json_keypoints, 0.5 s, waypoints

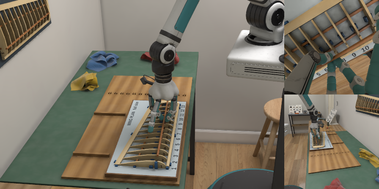R 346 396 77, 0 0 -100, -98 -21 0, 5, tips 0 -9 146, 107 -34 134, 7 9 148, -7 9 147, -109 -35 131. Base. Camera -86 1622 840, 34 -82 -46, -93 -36 -5
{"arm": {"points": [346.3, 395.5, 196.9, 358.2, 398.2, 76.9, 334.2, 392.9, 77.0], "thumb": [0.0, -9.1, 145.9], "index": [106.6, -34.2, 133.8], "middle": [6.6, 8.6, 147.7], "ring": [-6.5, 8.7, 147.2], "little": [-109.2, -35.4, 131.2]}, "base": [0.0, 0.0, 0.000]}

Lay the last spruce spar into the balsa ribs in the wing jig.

{"arm": {"points": [347.1, 398.9, 183.2, 355.7, 403.4, 63.2, 336.1, 399.4, 63.3], "thumb": [0.0, -1.4, 142.0], "index": [106.7, -34.2, 133.8], "middle": [3.5, 4.0, 144.8], "ring": [-3.3, 3.5, 144.0], "little": [-109.3, -35.5, 131.1]}, "base": [-0.8, -0.1, 0.000]}
